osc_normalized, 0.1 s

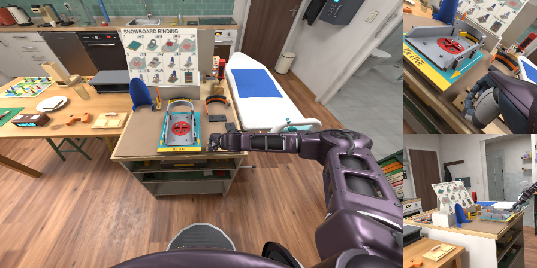R 492 -46 32, -2 22 -97, 98 20 3, 0, tips 15 31 90, 16 44 92, 5 37 57, -8 35 51, -18 34 46. Base. Head 0 50. Camera 128 -2 572, 64 0 -77, 0 -100 0

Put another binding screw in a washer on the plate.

[0.000, -0.007, 0.009, -0.036, -0.049, 0.052, 1.00, 0.000, 0.000, 0.000, 0.000, 0.000, 0.000, 0.000, 0.000, 0.000, 0.000, 0.000, 0.000, 0.000, 0.000, 0.000, 0.000, 0.000, 0.000, 0.000, 0.000]
